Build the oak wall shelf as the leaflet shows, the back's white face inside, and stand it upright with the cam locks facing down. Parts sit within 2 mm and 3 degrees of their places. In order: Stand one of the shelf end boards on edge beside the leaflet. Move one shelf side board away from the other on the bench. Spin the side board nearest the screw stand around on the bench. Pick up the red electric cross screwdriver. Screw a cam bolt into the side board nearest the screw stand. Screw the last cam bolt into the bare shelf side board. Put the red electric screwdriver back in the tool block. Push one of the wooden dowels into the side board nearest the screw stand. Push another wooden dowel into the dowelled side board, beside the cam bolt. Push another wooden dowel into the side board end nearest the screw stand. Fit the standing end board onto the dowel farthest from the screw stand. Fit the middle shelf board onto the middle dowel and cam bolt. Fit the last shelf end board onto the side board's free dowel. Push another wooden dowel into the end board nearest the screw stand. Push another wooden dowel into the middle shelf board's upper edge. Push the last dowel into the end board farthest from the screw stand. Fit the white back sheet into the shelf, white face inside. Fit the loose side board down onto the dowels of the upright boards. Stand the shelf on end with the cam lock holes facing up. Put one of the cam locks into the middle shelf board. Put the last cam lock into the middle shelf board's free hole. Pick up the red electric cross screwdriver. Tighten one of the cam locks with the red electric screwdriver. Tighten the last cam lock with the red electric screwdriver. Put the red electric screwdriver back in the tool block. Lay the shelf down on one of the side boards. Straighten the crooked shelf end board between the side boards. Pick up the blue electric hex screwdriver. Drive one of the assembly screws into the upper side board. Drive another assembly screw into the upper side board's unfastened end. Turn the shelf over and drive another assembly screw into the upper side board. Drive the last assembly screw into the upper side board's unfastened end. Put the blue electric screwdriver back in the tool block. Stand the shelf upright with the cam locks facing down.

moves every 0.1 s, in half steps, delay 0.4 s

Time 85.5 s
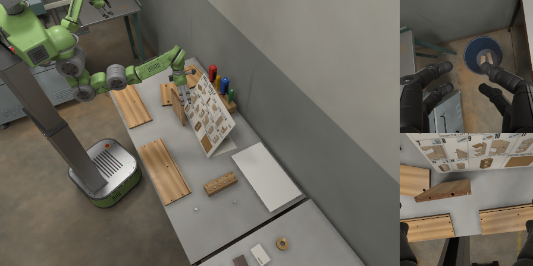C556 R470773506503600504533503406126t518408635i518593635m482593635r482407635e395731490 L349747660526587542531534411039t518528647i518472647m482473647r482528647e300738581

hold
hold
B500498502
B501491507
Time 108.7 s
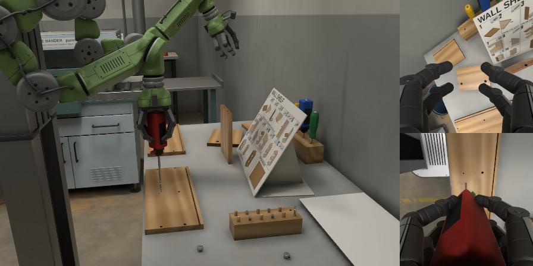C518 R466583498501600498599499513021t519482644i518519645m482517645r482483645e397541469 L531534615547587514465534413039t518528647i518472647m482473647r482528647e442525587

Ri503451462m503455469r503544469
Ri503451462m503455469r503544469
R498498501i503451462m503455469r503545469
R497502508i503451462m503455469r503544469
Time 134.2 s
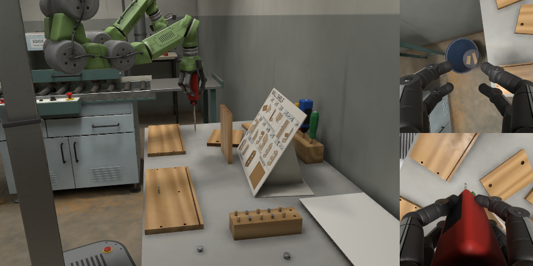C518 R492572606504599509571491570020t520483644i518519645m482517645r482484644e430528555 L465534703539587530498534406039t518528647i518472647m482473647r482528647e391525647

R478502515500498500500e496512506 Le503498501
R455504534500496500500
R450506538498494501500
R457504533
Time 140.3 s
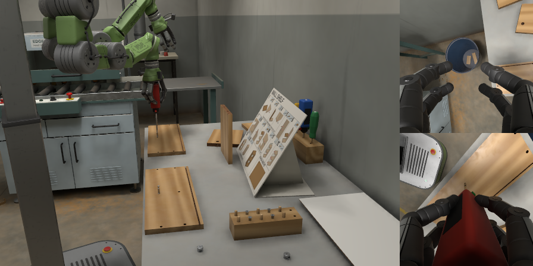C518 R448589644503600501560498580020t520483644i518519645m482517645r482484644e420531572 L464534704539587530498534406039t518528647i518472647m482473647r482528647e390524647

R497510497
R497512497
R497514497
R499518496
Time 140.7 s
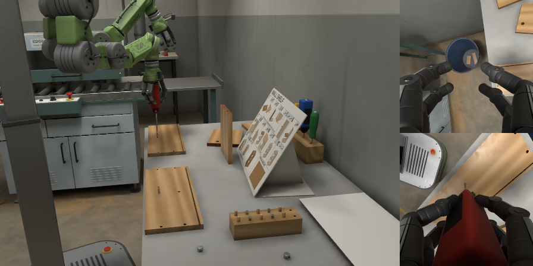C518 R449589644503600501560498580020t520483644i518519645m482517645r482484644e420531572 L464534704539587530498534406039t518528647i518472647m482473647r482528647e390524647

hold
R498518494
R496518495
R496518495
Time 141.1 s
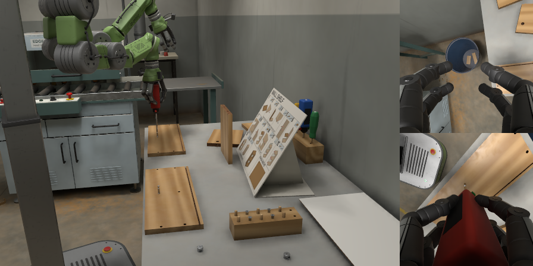C518 R448589644503600501560498580020t520483644i518519645m482517645r482484644e420531572 L464534704539587530498534406039t518528647i518472647m482473647r482528647e390524647

hold
hold
hold
R498518494
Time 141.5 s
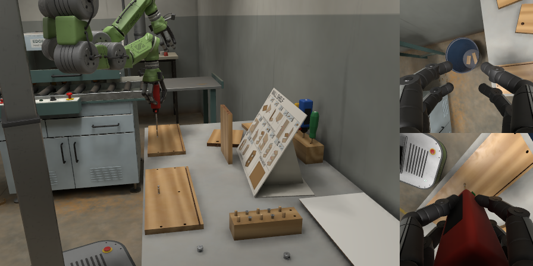C518 R449590644503600501560498580020t520483643i518519645m482517645r482484644e420531572 L464534704539587530498534406039t518528647i518472647m482473647r482528647e390524647

hold
hold
R497518497
hold
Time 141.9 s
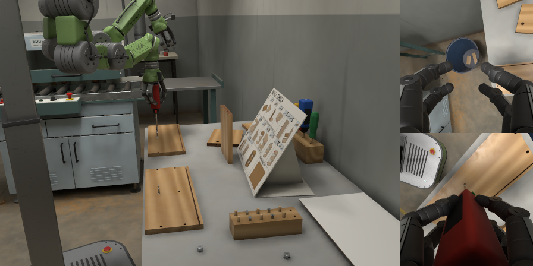C518 R449590644503600501560498580020t520483644i518519645m482517645r482484644e420531572 L464534704539587530498534406039t518528647i518472647m482473647r482528647e390524647

hold
hold
hold
R498518494
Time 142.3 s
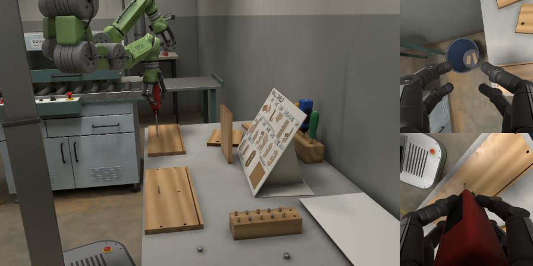C518 R449590644503600501560498580020t520483643i518519645m482517645r482484644e420531572 L464534704539587530498534406039t518528647i518472647m482473647r482528647e390524647

hold
Rt498531482i501451465m501455468r501545468
R496518495
hold
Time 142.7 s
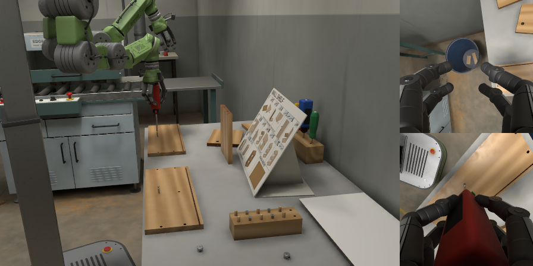C518 R449590645503600501560498580020t520483644i518519645m482517645r482484644e420531572 L464534704539587530498534406039t518528647i518472647m482473647r482528647e390524647

hold
hold
R498520494
hold
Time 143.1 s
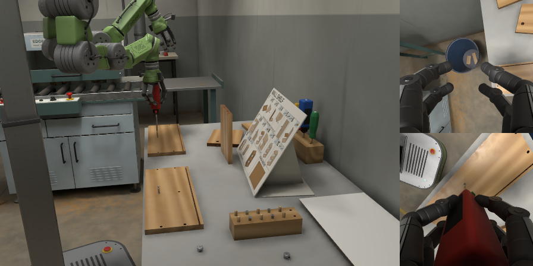C518 R449591644503600501560498580020t520483644i518519645m482517645r482484644e420532572 L464534704539587530498534406039t518528647i518472647m482473647r482528647e390524647

hold
R496520495
hold
R498522494
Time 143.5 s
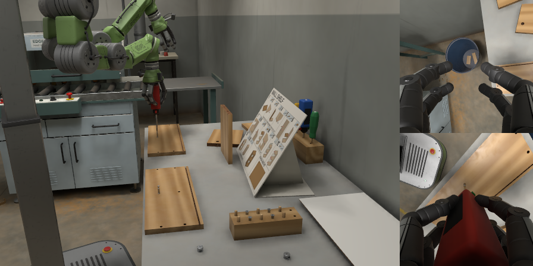C518 R449591645503600501560498580020t520483644i518519645m482517645r482484644e420532572 L464534704539587530498534406039t518528647i518472647m482473647r482528647e390524647

hold
hold
R496522495
hold
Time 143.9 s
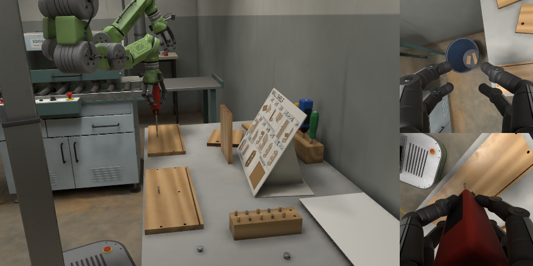C518 R448591644503600501560498580020t520483644i518519645m482517645r482484644e420532572 L464534704539587530498534406039t518528647i518472647m482473647r482528647e390524647

R496522495
R498524494
hold
hold
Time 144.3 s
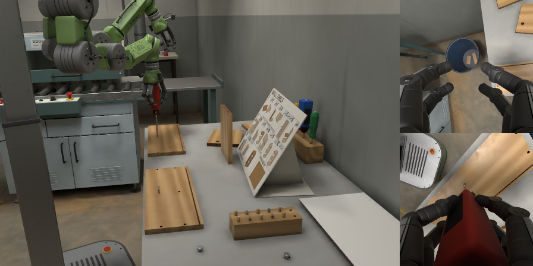C518 R449591645503600501559498580020t520483644i518519645m482517645r482484644e420532572 L464534704539587530498534406039t518528647i518472647m482473647r482528647e390524647

hold
R496526495
hold
hold
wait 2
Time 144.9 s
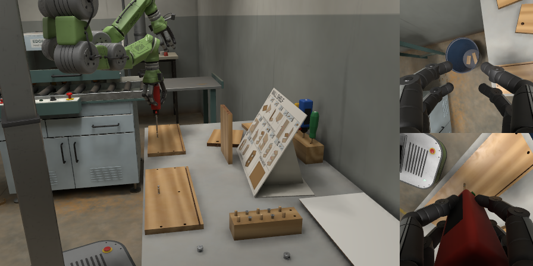C518 R449591645503600501559498581020t519483644i518519645m482517645r482484644e420532572 L464534704539587530498534406039t518528647i518472647m482473647r482528647e390524647

hold
hold
hold
R497528493
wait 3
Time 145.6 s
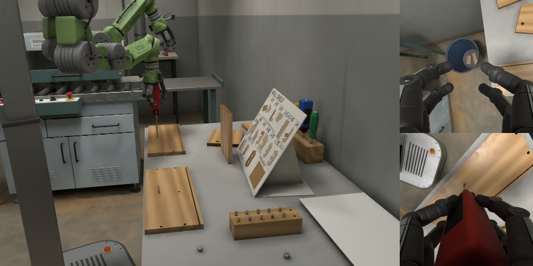C518 R449591645503600501559498581020t519483644i518519645m482517645r482484644e420532572 L464534704539587530498534406039t518528647i518472647m482473647r482528647e390524647

hold
hold
hold
hold
hold
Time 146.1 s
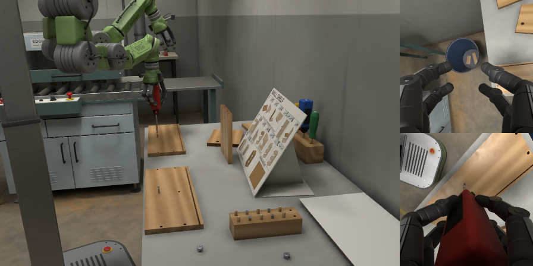C518 R449591645503600501559497581020t519483644i518519645m482517645r482484644e420532572 L464534704539587530498534406039t518528647i518472647m482473647r482528647e390524647

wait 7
R495514493
R497500493
R499498496
hold
R496500495
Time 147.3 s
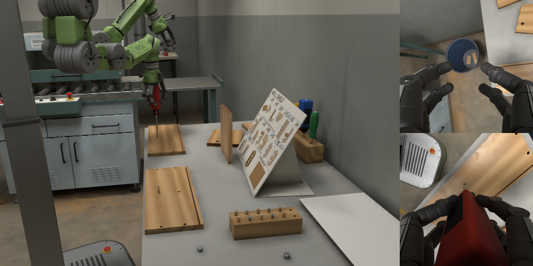C518 R449591645503600501559498581020t519483644i518519645m482517645r482484644e420532572 L464534704539587530498534406039t518528647i518472647m482473647r482528647e390524647

R496500495500500500500
R499500496500494500500
R499500498500488500500
hold
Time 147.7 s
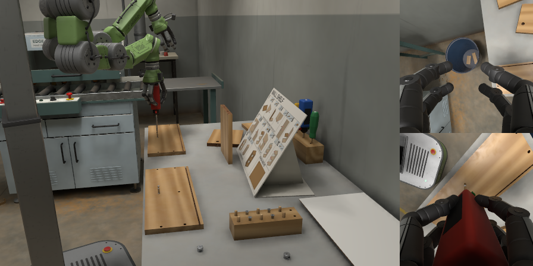C518 R449591644502600500560498580020t519483644i518519645m482517645r482484644e420531572 L464534704539587530498534406039t518528647i518472647m482473647r482528647e390524647

hold
hold
R499482496
R500464496
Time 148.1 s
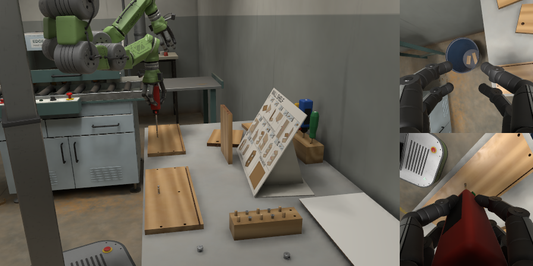C518 R448591644503600501555498583020t519483644i518519645m482517645r482484644e419532572 L464534704539587530498534406039t518528647i518472647m482473647r482528647e390524647

R510460486500506500500
R521466475500512500500
R531472463500516500500
R538474454500520500500
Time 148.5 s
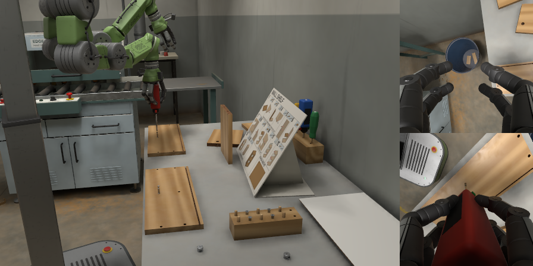C518 R448589644502600501555498583020t519483644i518519645m482517645r482484644e419531571 L464534704539587530498534406039t518528647i518472647m482473647r482528647e390524647

R536478454500520500500
R534482459500520500500
R542480452500522500500
R548478446500526500500t499532481i500452466r500545467
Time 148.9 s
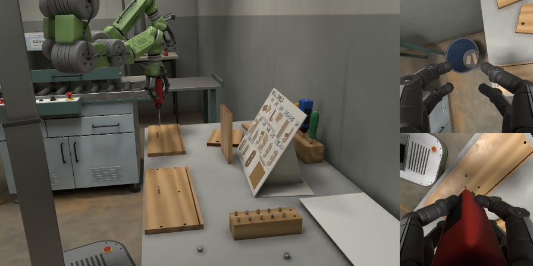C518 R454582639502600500563498578020t519483644i518519645m482517645r482484644e420528569 L464534704539587530498534406039t518528647i518472647m482473647r482528647e390524647

R542480452499522498500
R532484460499518498500
R537484456500522500500
R548482446500528500500
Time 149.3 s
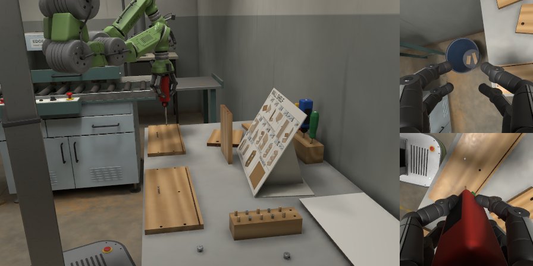C518 R463578629502600501575498566020t520483644i518519645m482517645r482484644e422526563 L464534704539587530498534406039t518528647i518472647m482473647r482528647e390524647

R551482442500528500500
R544484447499526498500
R525490469499516498500
R507494489
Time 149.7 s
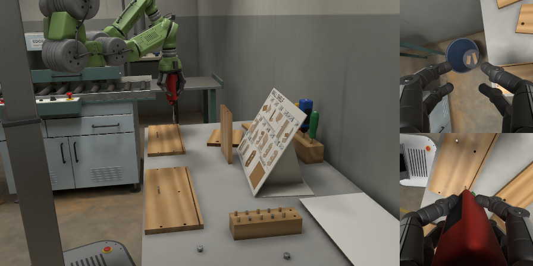C518 R471575619502600500585498553020t520483644i518519645m482517645r482484644e423526559 L464534704539587530498534406039t518528647i518472647m482473647r482528647e390524647

hold
hold
R497498499
hold
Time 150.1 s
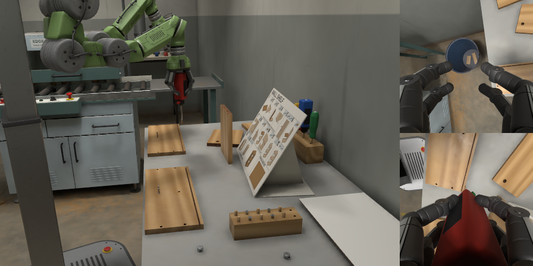C518 R479573611503600500592498539020t520483644i518519645m482517645r482484644e425527556 L464534704539587530498534406039t518528647i518472647m482473647r482528647e390524647

hold
R499500498
hold
hold
hold
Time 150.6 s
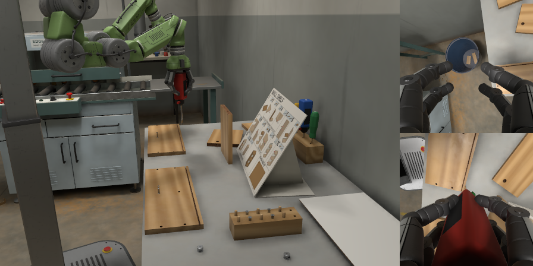C518 R479573611503600500592497540020t520483644i518519645m482517645r482484644e425527556 L464534704539587530498534406039t518528647i518472647m482473647r482528647e390524647

B502499503
B510495511
B521491523
B532486535
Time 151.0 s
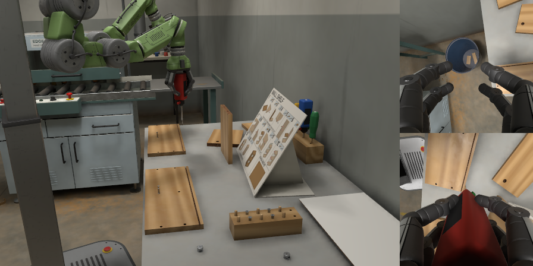C518 R479573611503600500592497540020t520483644i518519645m482517645r482484644e425527556 L464534704539587530498534406039t518528647i518472647m482473647r482528647e390524647

B540482544
R509502501 B547479550
B550479553
B551479554
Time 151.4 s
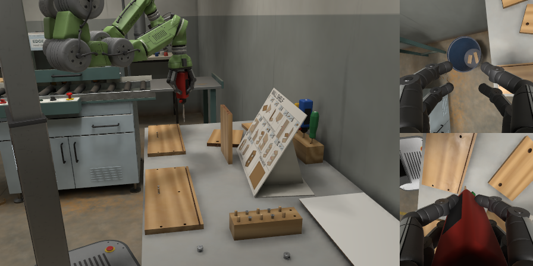C518 R482572616504600500590497544020t520483644i518519645m482517645r482484644e431527559 L463533709538587532503534406039t518528647i518472647m482473647r482528647e392524648

B548480553
B543482548
B536485540
B527488530
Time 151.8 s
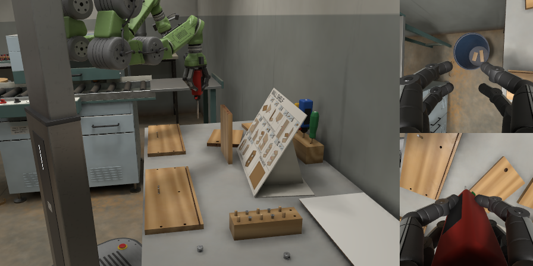C518 R498573636503600500582498557020t520483644i518519645m482517645r482484644e452527570 L465534724532587537516534407039t518528647i518472647m482473647r482528647e402524653

B516492518
hold
hold
hold
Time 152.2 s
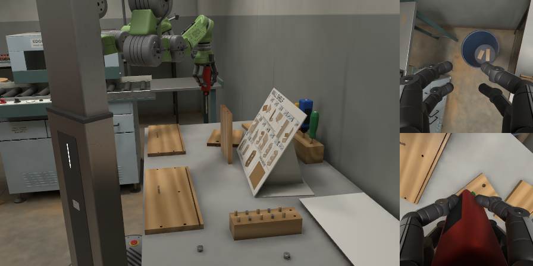C518 R507573656503600501574498567020t520483644i518519645m482517645r482484644e472527585 L462534739527587541529534410039t518528647i518472647m482473647r482528647e410524659

hold
hold
hold
hold
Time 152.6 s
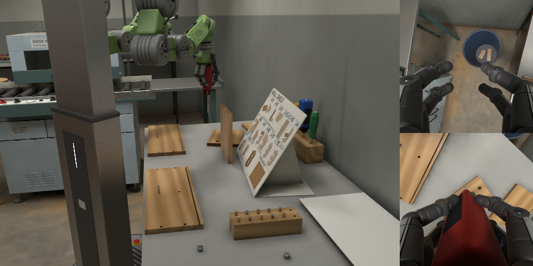C518 R507573658503600501572497569020t520483644i518519645m482517645r482484644e476527588 L461534740526587542531534411039t518528647i518472647m482473647r482528647e411524660

hold
hold
hold
R522492485502510499500e508504499
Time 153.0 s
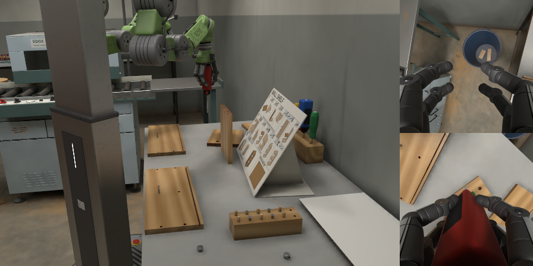C518 R507573658503600500572498569020t520483644i518519645m482517645r482484644e476527588 L461534741526587542531533411039t518528647i518472647m482473647r482528647e411524661

R548490475502520499500
R555490471501524502500
R548490473500522500500
R548490473500522500500
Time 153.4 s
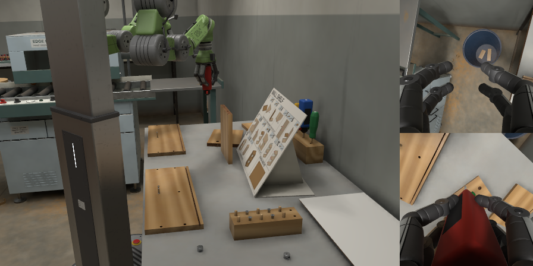C518 R508573658503600501573497568020t520483644i518519645m482517645r482484644e476527588 L461534740526587542531534411039t518528647i518472647m482473647r482528647e411524661

R550490473500522500500t498532481i501452466m501455468r501546466
R560490467500528500500
R571492460499534498500
R569496463501532497500
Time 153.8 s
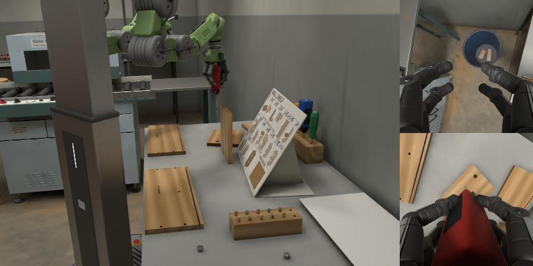C518 R519571653503600501583497555020t520483644i518519645m482517645r482484644e479527587 L462534740526587542531534411039t518528647i518472647m482473647r482528647e412524661

R559498469500526500500
R548498473500522500500
R542498476499520498500
R551500470499526498500
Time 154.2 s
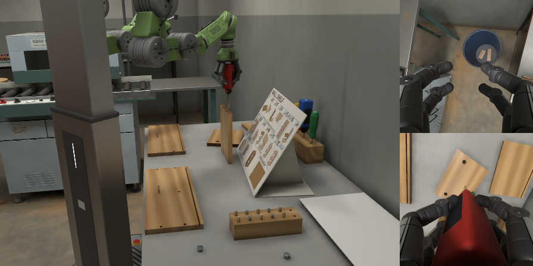C518 R533570646503600500593497536020t520483644i518519645m482517645r482484644e483525587 L461534740526587542531534411039t518528647i518472647m482473647r482528647e411524661

R564500465500532500500
R573504462502536499500
R577506460501536497500
R575508461499536498500
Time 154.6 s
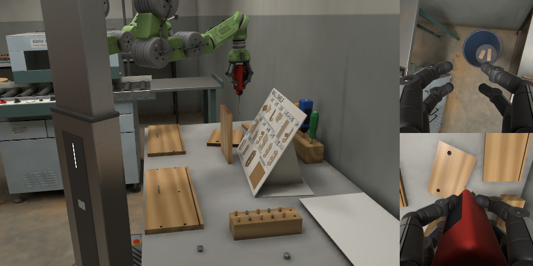C518 R544571640502600500598498519020t520483644i518519645m482517645r482484644e488525587 L461534740526587542531534411039t518528647i518472647m482473647r482528647e411524661

R573508462500536500500
R565506467500534500500
R556506472499528498500
R545504477499522498500
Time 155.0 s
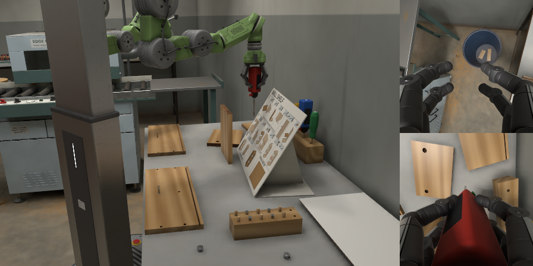C518 R560572632502600499600498493020t520483644i518519645m482517645r482484644e496523587 L461534740526587542531534411039t518528647i518472647m482473647r482528647e411524661

R537504480501520497500
R548506473501526497500
R559510469499530498500
R561510468499530498500
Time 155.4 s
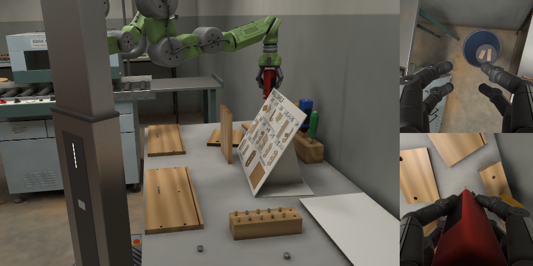C518 R574575626501600498595499470020t520483644i518519645m482517645r482484644e506521588 L462534740526587542531534411039t518528647i518472647m482473647r482528647e411524661

R551508472499526498500
R530502482499516498500
R506496493
hold
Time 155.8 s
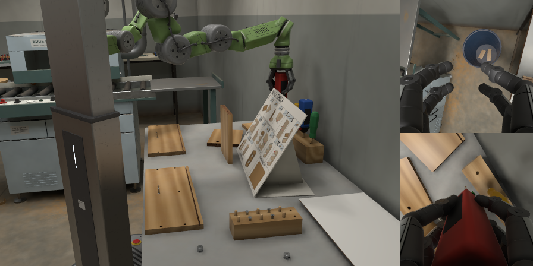C518 R586577620501600498588498452020t520483644i518519645m482517645r482484644e514519587 L461534740526587542531534411039t518528647i518472647m482473647r482528647e411524661

hold
hold
hold
R498496501
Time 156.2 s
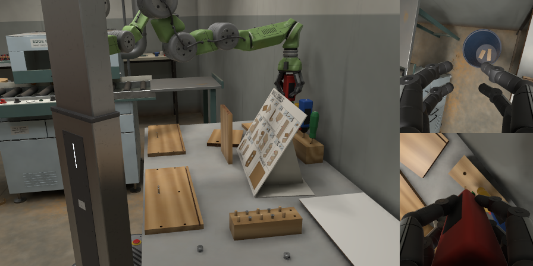C518 R592579617501600498582498443020t520483644i518519645m482517645r482484644e520517587 L462534740526587542531534411039t518528647i518472647m482473647r482528647e411524661

R497494503
R496494501
hold
hold
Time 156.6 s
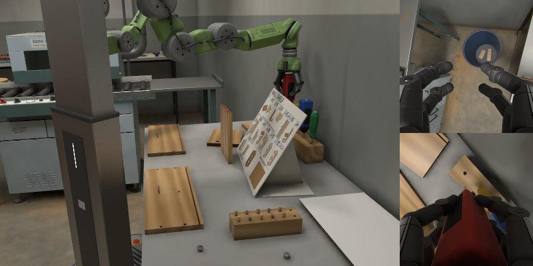C518 R591579617501600498582498443020t520483644i518519645m482517645r482484644e520518587 L461534740526587542531534411039t518528647i518472647m482473647r482528647e411524661

R500500506
R506504511
R508506514
R508506516
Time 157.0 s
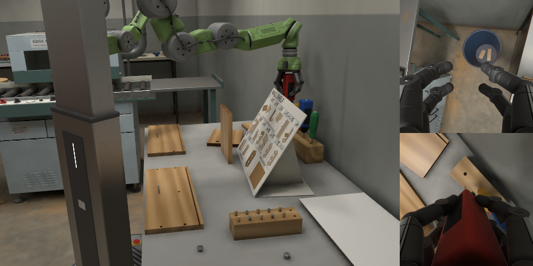C518 R591578618501600498582498443020t520483644i518519645m482517645r482484644e520517587 L462534740526587542531534411039t518528647i518472647m482473647r482528647e411524661

R508506516
R508504514
R507504512
R507504512
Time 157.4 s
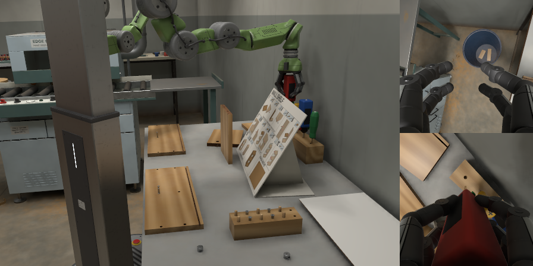C518 R593580620501600497582498443020t520483644i518519645m482517645r482484644e521517589 L462534740526587542531534411039t518528647i518472647m482473647r482528647e411524661

R503502507
hold
hold
hold
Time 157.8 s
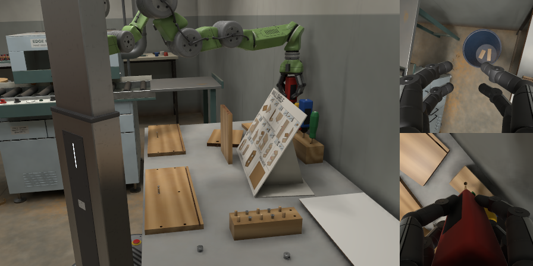C518 R595582624501600497582498443020t520483644i518519645m482517645r482484644e524516591 L462534740526587542531534411039t518528647i518472647m482473647r482528647e411524661

hold
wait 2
R497494497
hold
hold
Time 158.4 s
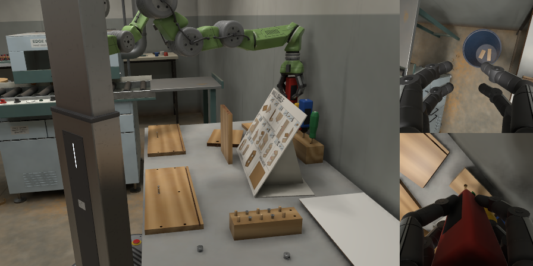C518 R596583624501600498582498443020t520483644i518519645m482517645r482484644e525516592 L462534740526587542531534411039t518528647i518472647m482473647r482528647e411524661

hold
R498500501
R498506501
R496508501
R496510501
R496514500
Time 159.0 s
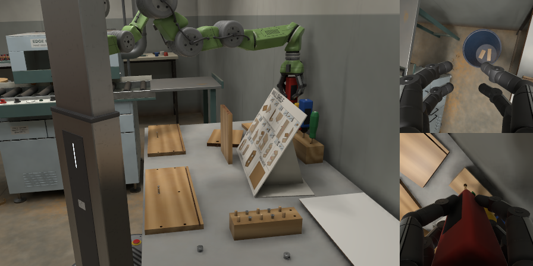C518 R596583624501600498582498443020t520483644i518519645m482517645r482484644e525516592 L462534740526587542531534411039t518528647i518472647m482473647r482528647e411524661

R497522499
R497532499i501452467m501455468r501546465
R497540499
R496540500
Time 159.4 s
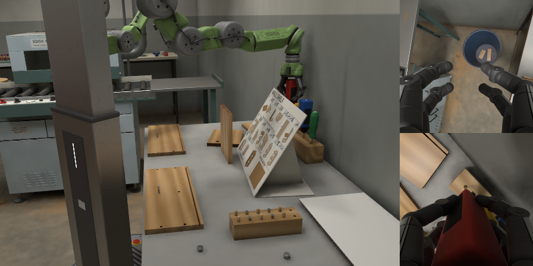C518 R596586624501600497582498443020t520483644i518519645m482517645r482484644e526517592 L462534740526587542531534411039t518528647i518472647m482473647r482528647e411524661

R497536499
R497524499
R496514500
R496504500
